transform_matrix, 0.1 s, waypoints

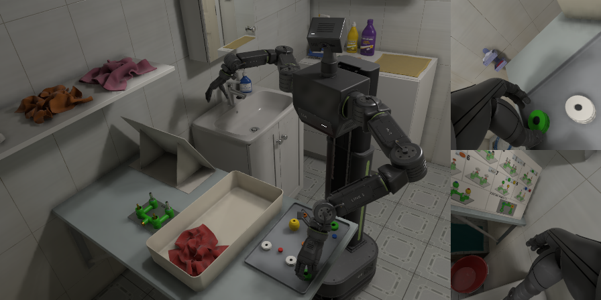R 273 -536 206, 0 0 -100, 90 -43 0, 81, tips 13 -10 103, 18 89 104, 3 90 105, -11 90 102, -24 88 86. L 568 416 39, 0 0 -100, -94 -34 0, 45, tips 13 -11 104, 20 -68 106, 5 -68 105, -8 -34 56, -18 -33 50. Base. Camera 1109 981 1038, -40 -73 -55, -83 55 -11
right matrix: 0.433 0.901 0.000 0.273 0.901 -0.433 0.002 -0.536 0.002 -0.001 -1.000 0.206; gripper: 0.081; thumb: 0.013 -0.010 0.103; index: 0.018 0.089 0.104; middle: 0.003 0.090 0.105; ring: -0.011 0.090 0.102; little: -0.024 0.088 0.086
left matrix: 0.340 -0.941 0.002 0.568 -0.941 -0.340 0.001 0.416 0.000 -0.003 -1.000 0.039; gripper: 0.045; thumb: 0.013 -0.011 0.104; index: 0.020 -0.068 0.106; middle: 0.005 -0.068 0.105; ring: -0.008 -0.034 0.056; little: -0.018 -0.033 0.050
base: 0.000 0.000 0.000

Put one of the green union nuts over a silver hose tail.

right matrix: 0.433 0.901 0.000 0.273 0.901 -0.433 0.002 -0.536 0.002 0.000 -1.000 0.207
left matrix: 0.340 -0.941 0.002 0.567 -0.941 -0.340 0.002 0.416 -0.001 -0.003 -1.000 0.032; gripper: 0.044; thumb: 0.013 -0.010 0.105; index: 0.020 -0.069 0.106; middle: 0.005 -0.069 0.105; ring: -0.008 -0.034 0.054; little: -0.017 -0.033 0.050
base: 0.000 0.000 0.001
